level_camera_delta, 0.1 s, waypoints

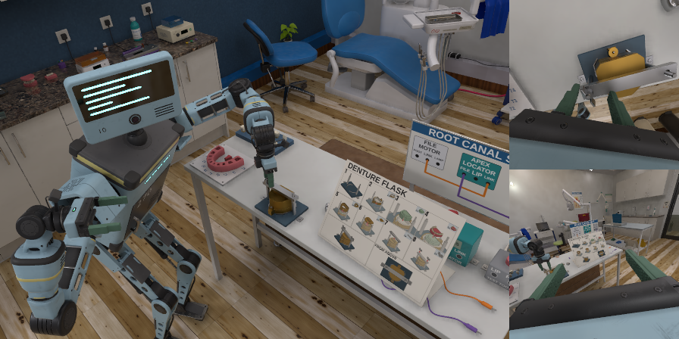R -414 695 771, 99 7 14, 15 -13 -98, 110. L -39 1000 1242, 1 100 2, 26 1 -97, 52. Base. Camera 1969, -6 61 79, 100 9 0

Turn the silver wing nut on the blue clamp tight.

R500500500500500500500 L494500506500500500500 B501500500
